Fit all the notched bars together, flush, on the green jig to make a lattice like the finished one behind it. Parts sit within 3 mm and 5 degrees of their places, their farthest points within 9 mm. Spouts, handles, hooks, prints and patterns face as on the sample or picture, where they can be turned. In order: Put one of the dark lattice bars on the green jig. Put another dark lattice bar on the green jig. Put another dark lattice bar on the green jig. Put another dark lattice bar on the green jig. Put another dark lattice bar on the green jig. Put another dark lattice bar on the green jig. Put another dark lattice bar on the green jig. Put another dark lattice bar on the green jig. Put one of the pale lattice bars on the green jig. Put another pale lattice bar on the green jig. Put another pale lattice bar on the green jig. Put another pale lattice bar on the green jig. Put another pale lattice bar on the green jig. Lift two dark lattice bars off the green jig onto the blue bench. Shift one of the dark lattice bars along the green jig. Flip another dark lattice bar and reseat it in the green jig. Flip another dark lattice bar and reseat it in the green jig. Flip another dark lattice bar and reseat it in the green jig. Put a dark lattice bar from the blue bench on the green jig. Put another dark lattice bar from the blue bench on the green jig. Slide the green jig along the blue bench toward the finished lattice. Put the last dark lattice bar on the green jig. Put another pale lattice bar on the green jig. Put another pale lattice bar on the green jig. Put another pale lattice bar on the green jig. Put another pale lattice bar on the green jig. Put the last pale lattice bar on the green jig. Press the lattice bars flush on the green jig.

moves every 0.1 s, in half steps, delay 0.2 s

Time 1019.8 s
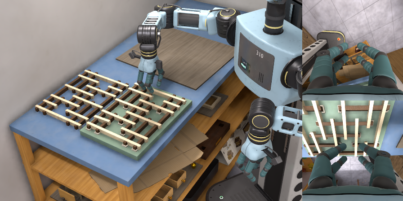C537 R484744592500600501557499582026t518479631i519521631m481522631r481478631e502706664 L561744477499600500412499453020t519518631i519482631m481482631r481518631e636700462

R481574467497500501500t500505500i500495500m500495500r500505500
R487560473t500505500i500495500m500495500r500505500
R490544482t500505500i500495500m500495500r500505500
R493530488t500505500i500495500m500495500r500505500
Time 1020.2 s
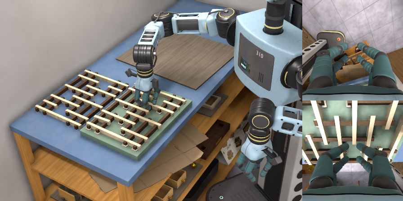C537 R480758585501600501557499582014t518485631i519516631m481516631r481484631e500712658 L561744477499600500412499453020t519518631i519482631m481482631r481518631e636700462

R497522493t500505500i500495500m500495500r500505500
R499518497t500505500i500495500m500495500r500505500
R500516500t500505500i500495500m500495500r500505500
R500514500i500495500m500495500r500505500
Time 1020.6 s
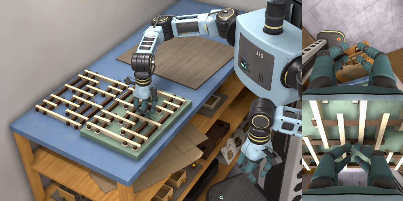C537 R479764582501600500557500582003t518491631i519510631m481511631r481489631e499714656 L561744477499600500412499453020t519518631i519482631m481482631r481518631e636700462

R502514501t500504498i500494497m500494497r500506497
R501514503t500514493i500480489m500481490r500520489
R501508503t500522487i500468479m500469479r500531479
R501496503t500524485i500465475m500467476r500534475
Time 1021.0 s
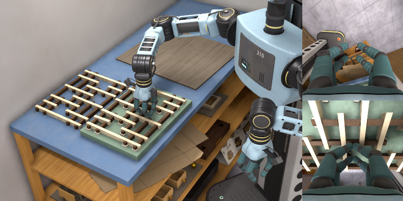C537 R479765582499600500557500582000t519495631i519507631m481507631r481493631e499714655 L562744477499600500412499453020t519518631i519482631m481482631r481518631e636700462

R501488503
R501480503
R502480504r500532476
hold
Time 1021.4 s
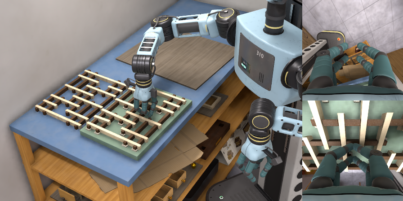C537 R479765582500600500557500582000t519496630i519506630m481505630r481496630e499714655 L561744477499600500412499453020t519518631i519482631m481482631r481518631e636700462

hold
R502496501
hold
hold
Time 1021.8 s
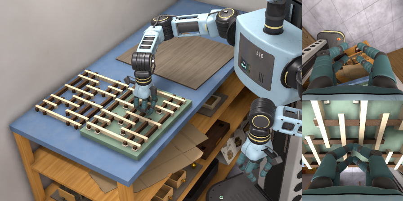C537 R479763582500600500557500582000t519496630i519506630m481505630r481496630e499714656 L561744477499600500412499453020t519518631i519482631m481482631r481518631e636700462

R492496502t500518489i500473482m500475483r500525483
R479492503t500511494i500482490m500483490r500517490
R455492504t500504498i500491496m500493496r500507496
R432494506t500500499i500498499m500499499r500501499
R406498506m500500499r500501499
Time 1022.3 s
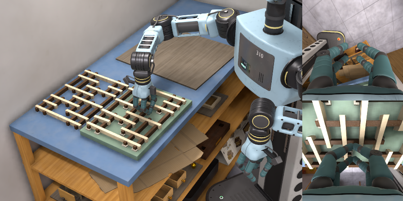C537 R478762582500600500557500582000t519496630i519506630m481505630r481495630e499713655 L561744477499600500412499453020t519518631i519482631m481482631r481518631e636700462

R386500508t500501499r500501499
R383500508
R389500507m500498499
R405500508
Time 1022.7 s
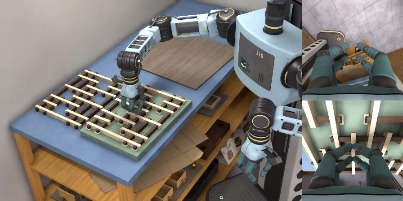C537 R465762583501600500557500582000t519494630i519507631m481507630r481494630e498713651 L561744477499600500412499453020t519518631i519482631m481482631r481518631e636700462

R422502507r500502499
R444506507
R463508505m500497499
R479512503501500503500
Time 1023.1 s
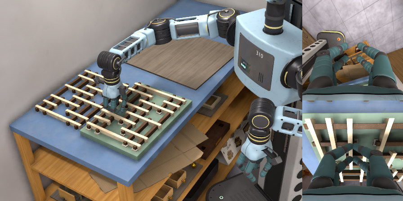C537 R449762583502600500557499582000t519494630i519507631m481507630r481494630e496711643 L561744477499600500412499453020t519518631i519482631m481482631r481518631e636700462

R492518502r500503499
R497518501
R500518500
R502518501
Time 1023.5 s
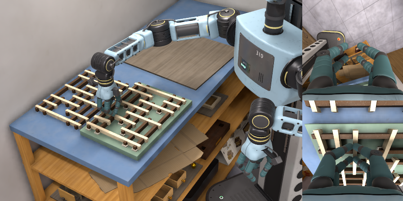C537 R444764584501600500557500582000t519494630i519507631m481507630r481493630e496711640 L561744477499600500412499453020t519518631i519482631m481482631r481518631e636700462

R501522503
R501524503i500498499
R499520502
R499508502t500502499
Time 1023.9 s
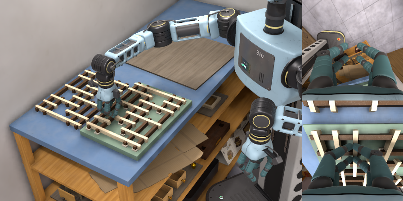C537 R444766584500600500557500582000t519494630i519506630m481506630r481494630e496712640 L562743477499600500412499453020t519518631i519482631m481482631r481518631e636700462

R499496502i500499500
R499486502
R501480503
R502478504
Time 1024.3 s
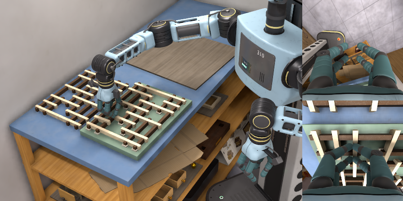C537 R444766584500600500557500582000t519494630i519506629m481507629r481493630e496712639 L561744477499600500412499453020t519518631i519482631m481482631r481518631e636700462

hold
hold
hold
hold
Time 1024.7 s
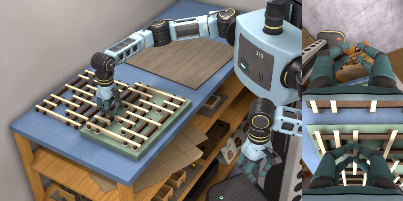C537 R444763584500600500557500582000t519494630i519507630m481507630r481493630e496711640 L561744477499600500412499453020t519518631i519482631m481482631r481518631e636700462

R493496493m500497499
R482492484i500497499
R464492470
R455496462
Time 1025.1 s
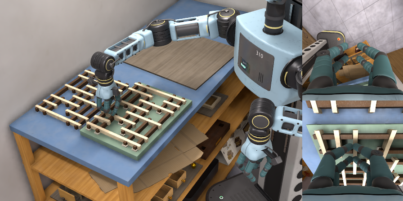C537 R444763584501600500557500582000t519494630i519507630m481507630r481493630e496711640 L561744477499600500412499453020t519518631i519482631m481482631r481518631e636700462

R456502465
R467508474
R481514485
R492518495t500502499
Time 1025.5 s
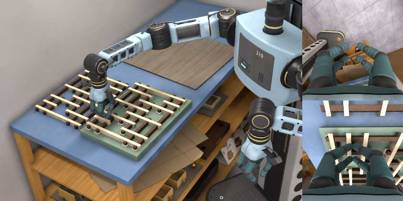C537 R437762579501600500557499582000t519494630i519507630m481507630r481493630e495709628 L561744477499600500412499453020t519518631i519482631m481482631r481518631e636700462

R500520500
R502518501i500497499m500497499
R501516503
R501516503r500504499
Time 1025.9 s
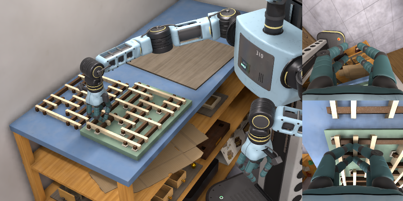C537 R435765577501600500557500582000t519494630i519507630m481507630r481493630e496709622 L561744477499600500412499453020t519518631i519482631m481482631r481518631e636700462

R501516503
hold
R501508503
R501498503
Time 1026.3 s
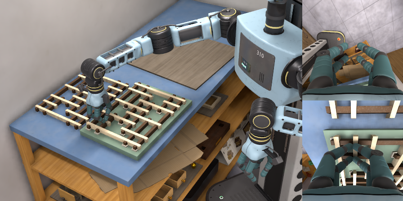C537 R435765577500600500557500582000t519494630i519507630m481507630r481494630e496709622 L562744477499600500412499453020t519518631i519482631m481482631r481518631e636700462

R501488503
R501482503
R502480504
hold
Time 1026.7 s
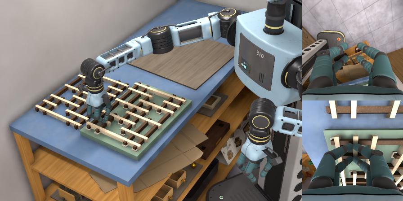C537 R435765576501600500557500582000t519494630i519507630m481507630r481494630e496709622 L561744477499600500412499453020t519518631i519482631m481482631r481518631e636700462

hold
hold
hold
R507494504t500502500r500503498
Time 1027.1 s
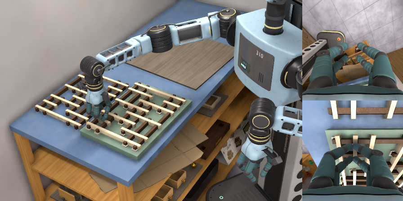C537 R435763577500600500557500582000t519494630i519507630m481507630r481494631e496708623 L561744477499600500412499453020t519518631i519482631m481482631r481518631e636700462

R513486506t500495501i500504500m500504500r500496500
R526472512t500482502i500517502m500516502r500484501
R539460518t500479501i500525501m500524501r500476501
R558442525t500479500r500478501
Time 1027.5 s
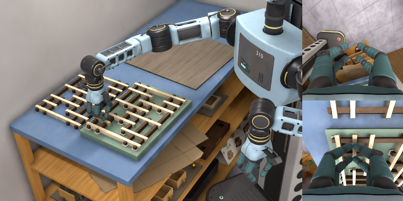C537 R436762577500600500557500582001t519492631i519508630m481508630r481492630e496708624 L561744477499600500412499453020t519518631i519482631m481482631r481518631e636700462

R574428533
R588416540r500494499
R598410544t500498500i500501500
R605412548
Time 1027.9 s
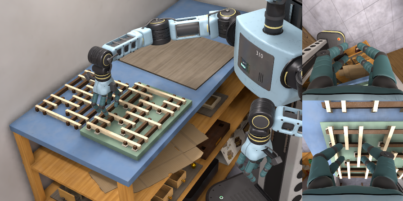C537 R444753580500600500557500582046t519469631i519531631m481530631r481470632e495707635 L561744477499600500412499453020t519518631i519482631m481482631r481518631e636700462

R607416547t500501500e514472578
R609426548e519466578
R607436547i500499500m500499500e523466572
R606450546t500501500e525474568
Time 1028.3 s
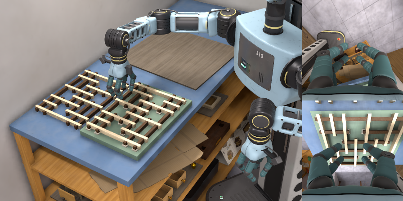C537 R460740587499600500557501582047t519468631i519531631m481531631r481469631e497704650 L561744477499600500412499453020t519518631i519482631m481482631r481518631e636700462

R601464543
R591476539
R580486535
R567492529
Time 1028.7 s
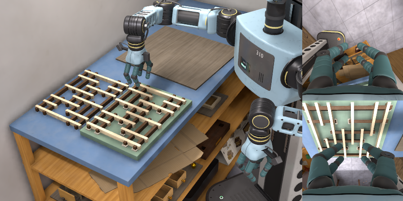C537 R476732594499600500557501582046t519469631i519531631m481531631r481469631e500700661 L561744477499600500412499453020t519518631i519482631m481482631r481518631e636700462

R556496524
R542498520
R529500514
R518500509
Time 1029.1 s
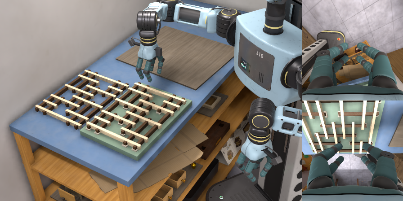C537 R486731598499600500557500582045t519469631i519531631m481531631r481469631e504699668 L561744477499600500412499453020t519518631i519482631m481482631r481518631e636700462

R511500505
hold
hold
hold
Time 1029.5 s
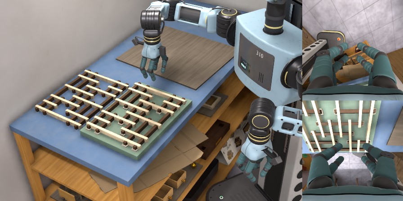C537 R489731599500600500557500582045t519469631i519531631m481531631r481469631e505699670 L561744477499600500412499453020t519518631i519482631m481482631r481518631e636700462

R504498509t500494500i500506500m500506500r500494500
R507498519t500493500i500507500m500508500r500493500
R511498538m500507500
R515500557
R521500582
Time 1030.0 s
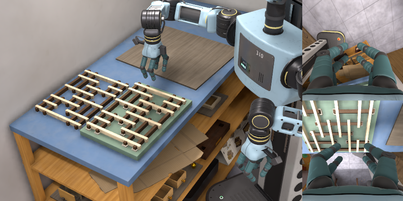C537 R489731601500600500557500582055t519464631i519535631m481535631r481464631e505699671 L561744477499600500412499453020t519518631i519482631m481482631r481518631e636700462

R526500600
R531500615
R532500620
R534500624
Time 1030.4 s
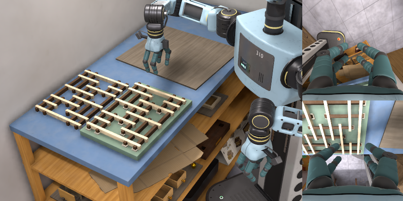C537 R492731613500600499557501582059t519463631i519537631m481538631r481462631e513700680 L561744477499600500412499453020t519518631i519482631m481482631r481518631e636700462

R533498626
R533498626
R533498626
R533500626
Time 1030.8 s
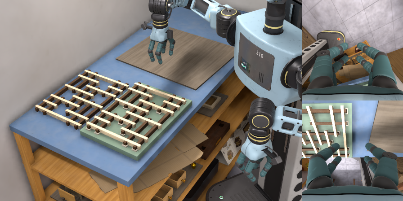C537 R497731632500600499557501582059t519462631i519537631m481538631r481462631e530699694 L561744477499600500412499453020t519518631i519482631m481482631r481518631e636700462

R533500626
R534502624e641474514
R534506624e642456501
R535512627e634458491
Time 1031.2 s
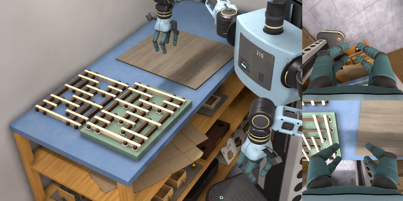C537 R502731651500600499557501582059t519462631i519537631m481538631r481462631e552698702 L561744477499600500412499453020t519518631i519482631m481482631r481518631e636700462

R535520627
R535534627
R533546626
R533560626
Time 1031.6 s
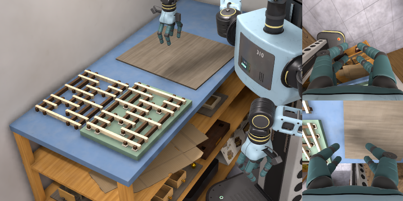C537 R507733670501600499557501582059t519462631i519537631m481538631r481462631e574692701 L561744477499600500412499453020t519518631i519482631m481482631r481518631e636700462

R533572623e562514481
R532586618503500502500e554518482
R530594609e535520487
R527598595e523518491
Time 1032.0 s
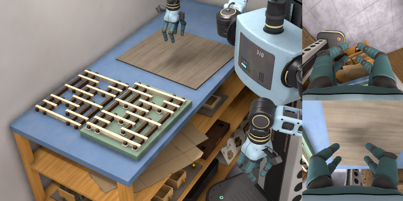C537 R512743690501600499557501582059t519462631i519537631m481538631r481462631e587693698 L561744477499600500412499453020t519518631i519482631m481482631r481518631e636700462

R522598581e512520496
R518592564e503518499
R514584549e499518502
R508574531e496518502
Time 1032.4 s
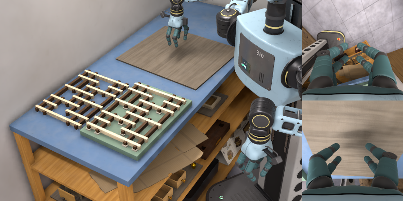C537 R516757705500600499557501582059t519462631i519537631m481538631r481462631e592696696 L561743477499600500412499453020t519518631i519482631m481482631r481518631e636700462

R505562518 Le500500500
R503550507
R501538503
R500528500
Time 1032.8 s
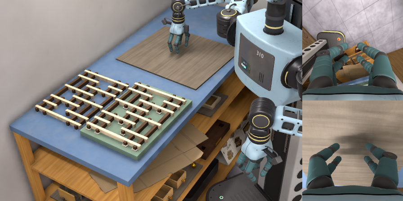C537 R518769710500600499557500582059t519462631i519537631m481538631r481462631e591699697 L561743477499600500412499453020t519518631i519482631m481482631r481518631e636700462

R500520500
R500516500e499512502
R500514500
R500512500
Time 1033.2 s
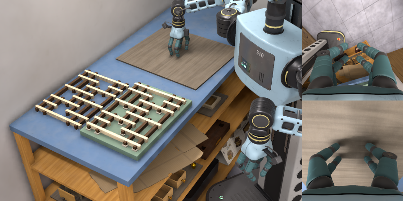C537 R518774710500600500557500582059t519462631i519537631m481538631r481462631e590699697 L561744477499600500412499453020t519518631i519482631m481482631r481518631e636700462

R500512500
R501512506
R503512514t500499500
R507512526498502499500
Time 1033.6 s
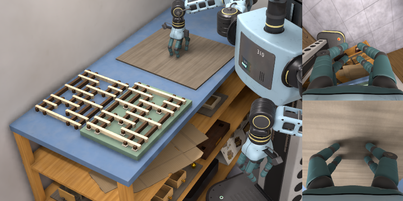C537 R518774710500600500557500582059t519463631i519538631m481538631r481462631e590700697 L562744477499600500412499453020t519518631i519482631m481482631r481518631e636699462

R507512540i500501500
R510512554i500503500
R512512562500502500500m500503501
R515512566t500502500i500504500m500505501r500501501
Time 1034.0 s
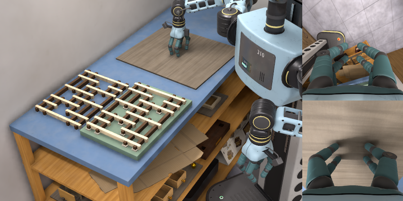C537 R519774713500600500558500582059t518460631i519535631m481535631r481461631e590700697 L562744476499600501412499453020t519518631i519482631m481482631r481518631e636699462

R515512566500504500500i500505501m500506501e496510502
R513512565t500503500m500508501
R512512560m500509501r500504500
R509512549m500509501
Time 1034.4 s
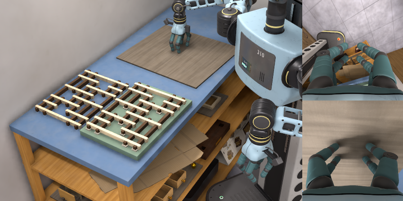C537 R520774722500600500559500581060t518461631i519538631m481534631r481459631e589700698 L562744476499600501412499453020t519518631i519482631m481482631r481518631e636699462

R507512538r500505500
R505506525m500508500r500505500
R504496517
R504474509i500503500m500506500
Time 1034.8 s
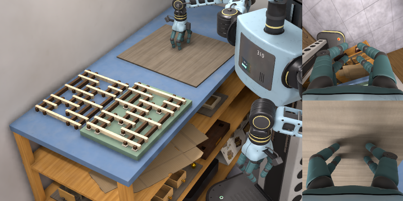C537 R522774728501600500559500580059t518463631i519538631m481537631r481461631e588701698 L561744476499600501412499453020t519518631i519482631m481482631r481518631e636700462

R502448504m500499500e507488497
R500420500t500499500i500500499m500496500r500499500e510478495
R501404498i500498500m500495500e510478495
R501396498r500498500
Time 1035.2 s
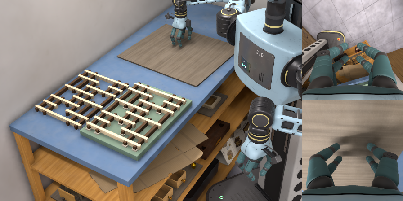C537 R522770730500600500559500580061t518463631i519540631m481543631r481464631e589700698 L561743477499600500412499453020t519518631i519482631m481482631r481518631e636700462

R501398498e508482495
R500408500i500499500e501486498
R500420500m500499500e501490498
R500436500
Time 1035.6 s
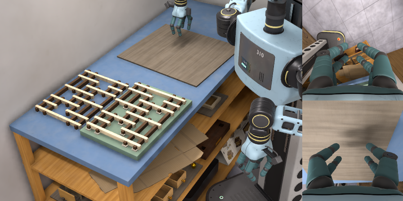C537 R522755730500600500559500580060t518462631i519539631m481539631r481463631e590696697 L561744477499600500412499453020t519518631i519482631m481482631r481518631e636700462

R501454498
R501472498
R500484500
R500492500500502500500
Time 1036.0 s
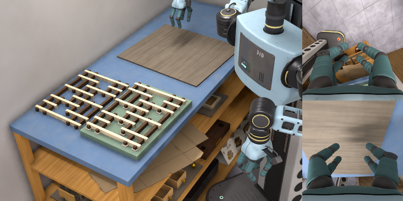C537 R522745730500600500559500581060t518462631i519538631m481538631r481463631e590694697 L561743477499600500412499453020t519518631i519482631m481482631r481518631e636700462

hold
hold
hold
hold
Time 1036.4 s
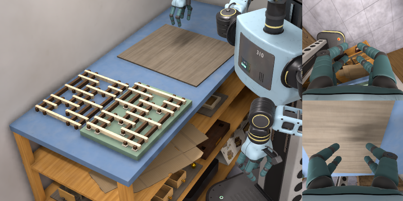C537 R522743730500600500560500580060t518462631i519538631m481538631r481463631e590694697 L561743477499600500412499453020t519518631i519482631m481482631r481518631e636700462

hold
hold
R501500498
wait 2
R498500492t500506500i500494500m500494500r500506500
R493500481t500512500i500488500m500488500r500512500
R485500460t500512500i500488500m500488500r500512500
R476500437t500512500i500488500m500488500r500512500
R466500412t500510500i500488500m500488500r500511500
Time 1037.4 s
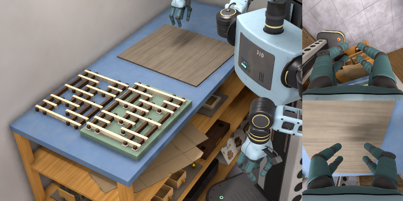C537 R521744729500600500560500580046t518470631i519532631m481532631r481469631e590694697 L561743477499600500412499453020t519518631i519482631m481482631r481518631e636700462

R458498392t500507498i500490497m500490497r500510497e490504505
R453498377t500504500i500496500m500496500r500504500
R449498368t500506498i500491497m500491497r500510497
R450500363497502501500t500513495i500480492m500480492r500520492
